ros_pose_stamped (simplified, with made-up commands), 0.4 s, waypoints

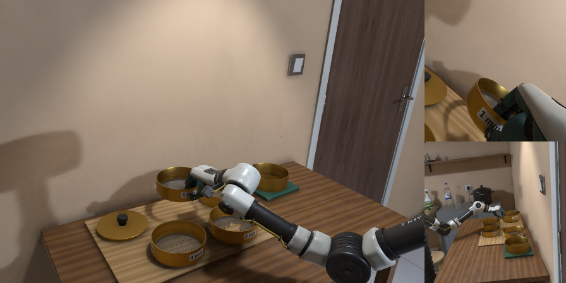R 717 -339 114, 44 -21 -87, 78 -39 49, 2, tips 16 35 124, 22 52 125, 4 51 124, -12 51 122, -27 65 109. Base. Camera 356 546 654, 30 -88 -36, -94 -34 6
pose: {position: {x: 0.7172, y: -0.3387, z: 0.1141}, orientation: {x: 0.822, y: 0.510, z: 0.136, w: 0.215}}
gripper: {position: 0.0017}
thumb: {thumb_x: 0.0156, thumb_y: 0.0351, thumb_z: 0.1240}
index: {index_x: 0.0216, index_y: 0.0524, index_z: 0.1252}
middle: {middle_x: 0.0041, middle_y: 0.0511, middle_z: 0.1236}
ring: {ring_x: -0.0122, ring_y: 0.0511, ring_z: 0.1220}
little: {little_x: -0.0274, little_y: 0.0652, little_z: 0.1087}
base: {forward: 0.0000, left: 0.0000, turn_left: 0.000}

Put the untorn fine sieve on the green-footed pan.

pose: {position: {x: 0.7177, y: -0.3384, z: 0.1180}, orientation: {x: 0.821, y: 0.510, z: 0.137, w: 0.218}}
gripper: {position: 0.0000}
thumb: {thumb_x: 0.0157, thumb_y: 0.0483, thumb_z: 0.1198}
index: {index_x: 0.0206, index_y: 0.0463, index_z: 0.1232}
middle: {middle_x: 0.0041, middle_y: 0.0516, middle_z: 0.1236}
ring: {ring_x: -0.0118, ring_y: 0.0482, ring_z: 0.1206}
little: {little_x: -0.0274, little_y: 0.0655, little_z: 0.1087}
